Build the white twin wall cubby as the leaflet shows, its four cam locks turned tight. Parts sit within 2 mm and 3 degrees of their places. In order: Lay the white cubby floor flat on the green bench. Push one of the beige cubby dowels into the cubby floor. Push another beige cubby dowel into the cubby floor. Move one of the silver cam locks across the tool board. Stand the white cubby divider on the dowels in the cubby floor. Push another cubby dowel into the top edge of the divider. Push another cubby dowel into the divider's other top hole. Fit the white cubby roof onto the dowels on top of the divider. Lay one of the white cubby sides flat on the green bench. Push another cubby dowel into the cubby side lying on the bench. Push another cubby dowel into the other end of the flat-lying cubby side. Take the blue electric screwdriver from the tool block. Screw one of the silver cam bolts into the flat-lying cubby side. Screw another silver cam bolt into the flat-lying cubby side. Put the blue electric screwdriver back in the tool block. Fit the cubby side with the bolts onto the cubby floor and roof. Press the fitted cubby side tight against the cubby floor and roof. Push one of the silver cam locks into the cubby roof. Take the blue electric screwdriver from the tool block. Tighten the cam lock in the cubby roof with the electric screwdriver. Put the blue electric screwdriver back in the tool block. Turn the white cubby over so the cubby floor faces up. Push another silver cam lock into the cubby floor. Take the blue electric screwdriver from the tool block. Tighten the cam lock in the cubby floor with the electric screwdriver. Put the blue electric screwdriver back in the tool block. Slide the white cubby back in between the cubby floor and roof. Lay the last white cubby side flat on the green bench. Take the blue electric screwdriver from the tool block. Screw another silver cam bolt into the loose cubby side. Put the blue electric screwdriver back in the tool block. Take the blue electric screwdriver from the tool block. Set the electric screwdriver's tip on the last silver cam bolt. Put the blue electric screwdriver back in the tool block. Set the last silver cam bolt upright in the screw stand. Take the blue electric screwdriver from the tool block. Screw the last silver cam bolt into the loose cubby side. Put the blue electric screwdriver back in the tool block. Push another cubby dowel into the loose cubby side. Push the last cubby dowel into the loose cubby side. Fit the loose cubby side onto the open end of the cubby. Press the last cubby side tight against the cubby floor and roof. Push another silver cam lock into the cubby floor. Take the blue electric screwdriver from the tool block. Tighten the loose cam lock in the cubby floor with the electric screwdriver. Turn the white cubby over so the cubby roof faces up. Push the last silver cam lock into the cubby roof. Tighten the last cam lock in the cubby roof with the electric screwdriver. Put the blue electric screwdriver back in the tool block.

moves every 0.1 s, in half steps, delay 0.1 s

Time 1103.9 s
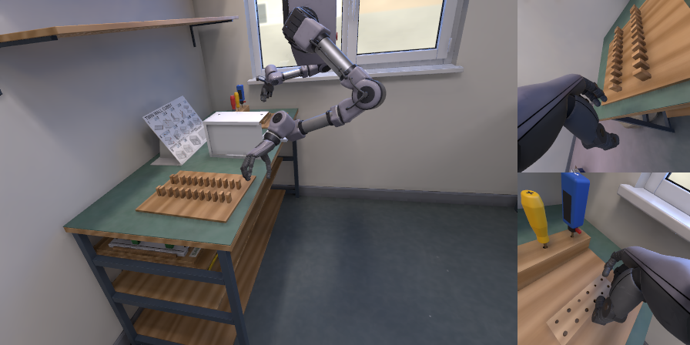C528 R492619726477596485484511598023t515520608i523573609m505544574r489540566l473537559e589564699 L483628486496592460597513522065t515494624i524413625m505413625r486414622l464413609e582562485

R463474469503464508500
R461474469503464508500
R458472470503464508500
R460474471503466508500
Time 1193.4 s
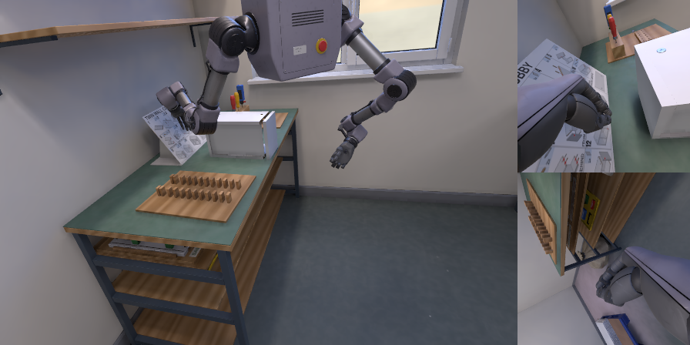C528 R565642530461487409443581513000t515541624i521551625m505550625r489551622l471553609e623567523 L400616609528596495498495400000t515459624i521449625m505450625r489449622l471448610e435581528

R476496510523498529500 L544550529494518474500
R476496510523500529500 L539544525493514475500
R476496510525500528500 L529532519496510483500
R476496510523500527500 L515518511498506490500
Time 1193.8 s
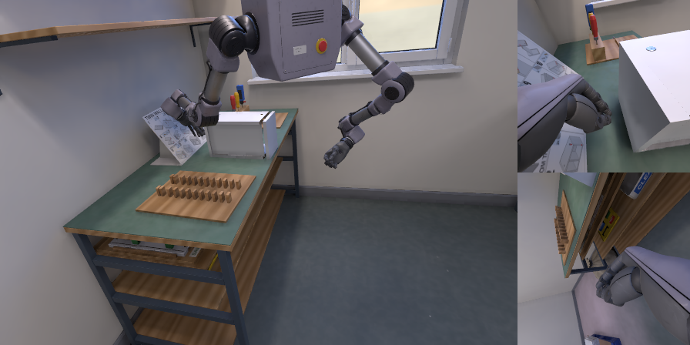C528 R560641532464494407426563525000t515541624i521551625m505550625r489551622l471553609e622569523 L410626615545588485484491402000t515459624i521449625m505450625r489449622l471448610e435576538

R476496510523500527500 L506508502
R476498512525500528500
R476498512528502527500
R476498510526502526500
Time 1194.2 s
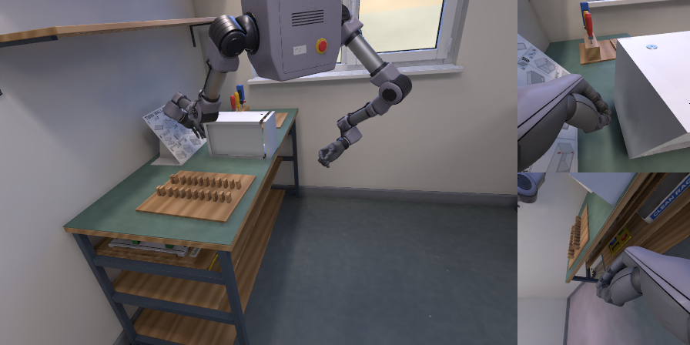C528 R555641534464505407415540535000t515541624i521551625m505550625r489551622l471553609e620571523 L412628616547586484482491402000t515459624i521449625m505450625r489449622l471448610e435575540

R478498512526502526500
R477498514527502524500
R475498513528504522500
R475496513527504524500
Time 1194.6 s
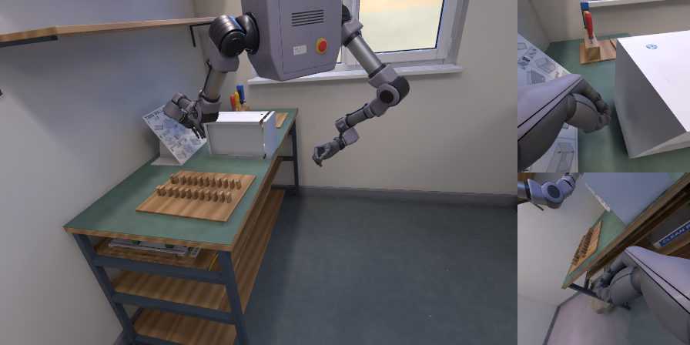C528 R550641537461516409411516542000t515541624i521551625m505550625r489551622l471553609e618572524 L411628616547587484482491402000t515459624i521449625m505450625r489449622l471448610e435576540

R474496515529504525500
R475498518529504523500
R476498516530506521500
R476498516530506521500
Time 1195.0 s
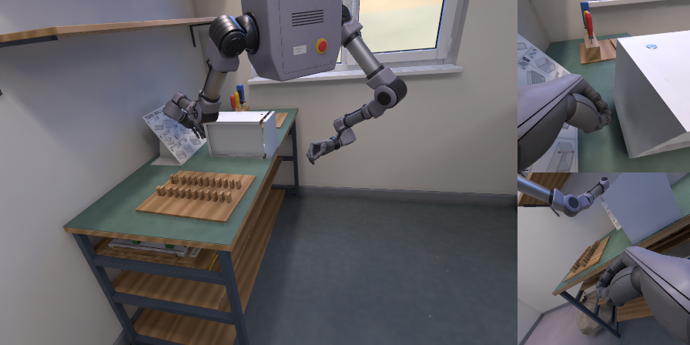C528 R544641541454528416411491545000t515541624i521551625m505550625r489551622l471553609e616574524 L411628616547587484482491402000t515459624i521449625m505450625r489449622l471448610e435576540

R475496518530506521500
R475496520530506521500
R475496520531508519500
R475496520529508519500i500497499
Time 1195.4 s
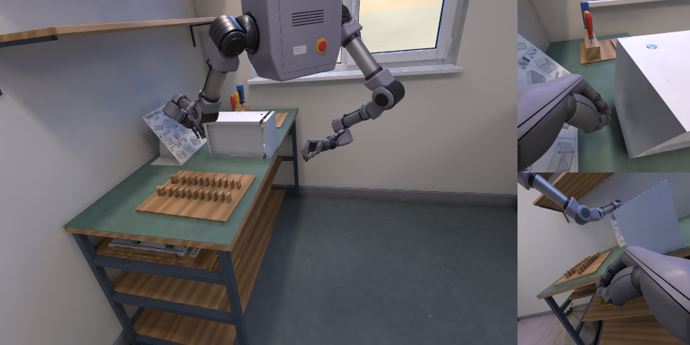C528 R538641545445538426417466544000t515541624i521551625m505550625r489551622l471553609e614575524 L411628616547587484482491402000t515459624i521449625m505450625r489449622l471448610e435576540

R476496521529508519500
R476496522532508517500
R476496522532510517500
R475494524532510517500
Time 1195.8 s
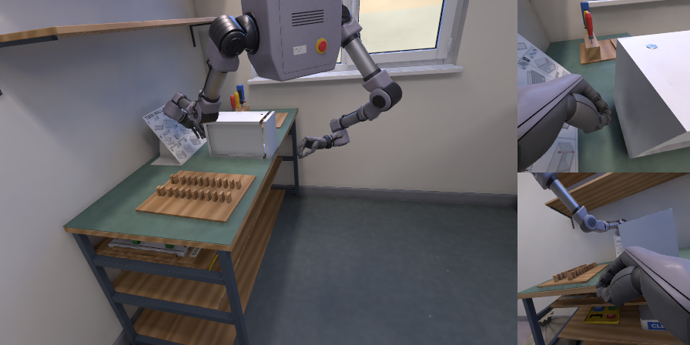C528 R532640550435546439425446539000t515541624i521551625m505550625r489551622l471553609e612577525 L411628616547587484482491402000t515459624i521449625m505450625r489449622l471448610e435576540

R475494524533512516500
R475494524533512516500
R477494525531512515500
R478492528531512513500
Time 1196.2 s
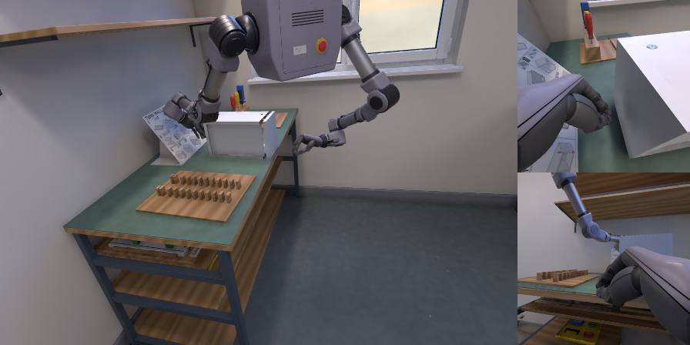C528 R526639556425550457436429530000t515541624i521551625m505550625r489551622l471553609e610578525 L411628616547587484482491402000t515459624i521449625m505450625r489449622l471448610e435576540

R478492528531512513500
R477492529533514514500
R477490529534514512500
R478490528533514509500
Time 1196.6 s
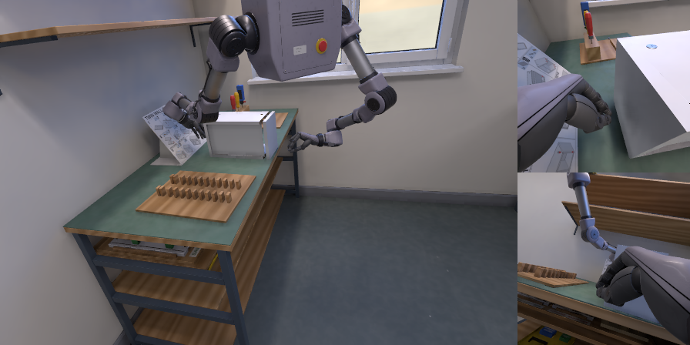C528 R521637563416550477446417516000t515541624i521551625m505550625r489551622l471553609e608580526 L411628616547587484482491402000t515459624i521449625m505450625r489449622l471448610e435576540

R480490528530514510500
R479488530532516511500
R480488533533518509500
R482488534532518507500
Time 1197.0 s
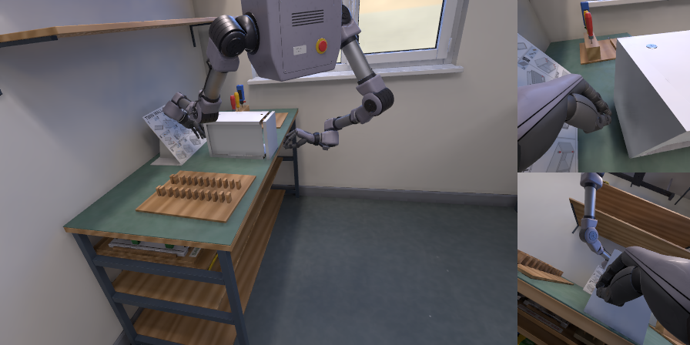C528 R516635570411546498454411501000t515541624i521551625m505550625r489551622l471553609e606581527 L411628616547587484482491402000t515459624i521449625m505450625r489449622l471448610e435576540

R483488532532518507500
R483486532532518507500
R483488530530516506500
R487490527526514506500
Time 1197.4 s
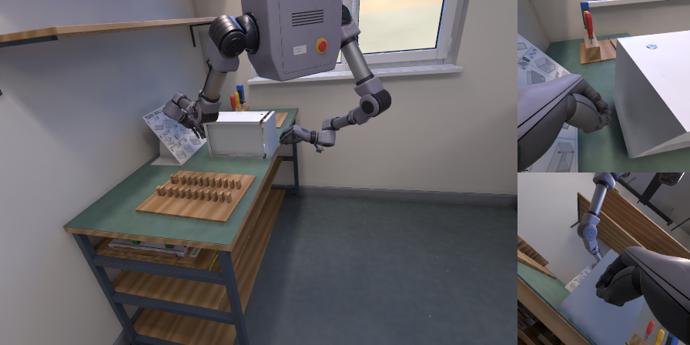C528 R512632578410540520457411486000t515541624i521551625m505550625r489551622l471553609e603582527 L411628616547587484482491402000t515459624i521449625m505450625r489449622l471448610e435576540

R492492518517510505500
R496494509510506502500
R498498504
R499500502
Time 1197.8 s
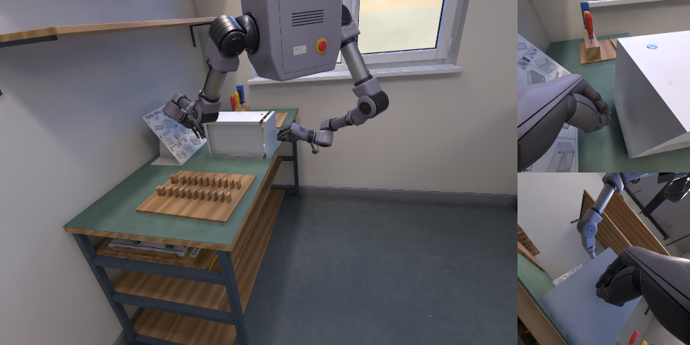C528 R511630582411534531458412478000t515541624i521551625m505550625r489551622l471553609e602583528 L411628616547587484482491402000t515459624i521449625m505450625r489449622l471448610e435576540

hold
hold
hold
R493500501 L507500499
R488500504 L513500495
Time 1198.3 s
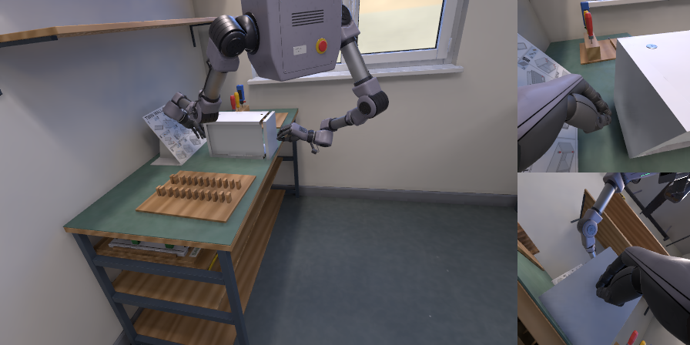C528 R510630582411534530459412478000t515541624i521551625m505550625r489551622l471553609e602583528 L412628616547587484483491402000t515459624i521449625m505450625r489449622l471448610e435576540

R484500507 L516500492
R484500507 L515500491
R484500507 L516500493
R485500505 L515500495
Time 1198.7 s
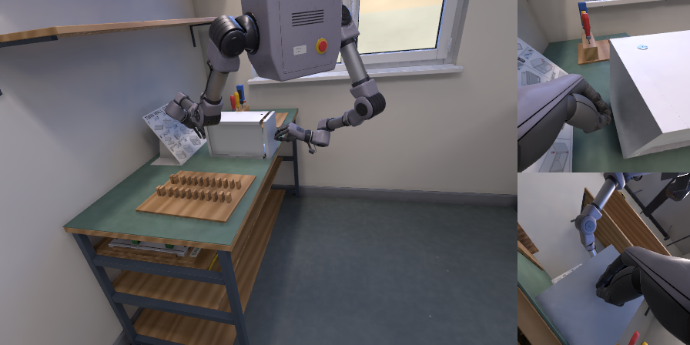C528 R507630583411534530459412478000t515541624i521551625m505550625r489551622l471553609e599585528 L415627614547587484483491402000t515459624i521449625m505450625r489449622l471448610e437579537

R486500503 L515502495
R488500504 L512500496
R490500504 L510500496
R490500504 L510500496
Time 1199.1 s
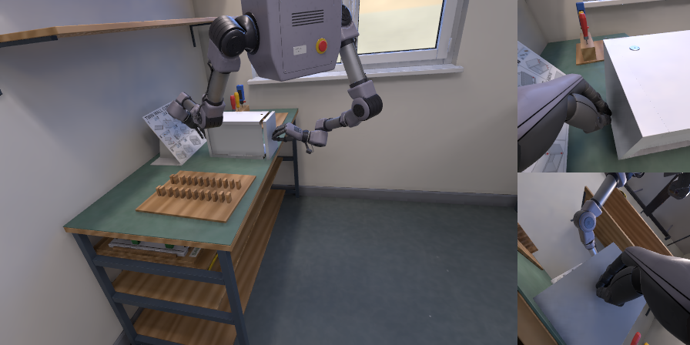C528 R504630584411534530459412478000t515541624i521551625m505550625r489551622l471553609e596585528 L418628613547587484483491402000t515459624i521449625m505450625r489449622l471448610e439580535

R488500504i500498500 L513500495
R487500505t500503499i500499500 L518502494
R484502507r500501500 L520502493t501497499
R482502508 L524502495
